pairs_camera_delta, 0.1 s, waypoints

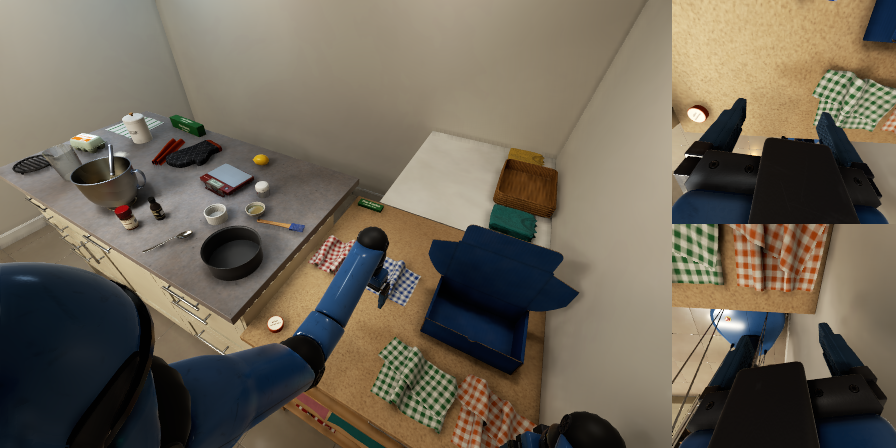R 388 491 600, 0 73 68, 96 18 -20, 87. L 90 206 879, 0 73 68, 80 41 -44, 94. Base. Head 26 43. Camera 962, 0 -73 -68

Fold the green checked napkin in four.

R: position x=-14 y=-6 z=+14 rotation rx=+0.2 ry=-7.4 rz=-6.9 grip=-3 | L: position x=+3 y=+23 z=-13 rotation rx=+0.0 ry=+8.0 rz=+7.4 grip=-7 | head pan=-0.4 tilt=+0.2
